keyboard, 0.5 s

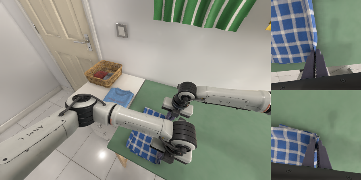R 195 530 289, -1 100 10, 91 5 -40, 8. L 114 530 107, -5 100 2, 91 5 -40, 4. Base. Head 0 45. Camera 1341, 0 71 71, 100 0 0

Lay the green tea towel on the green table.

R> d12 r5 s5 z27 L> d11 r6 s6 z31
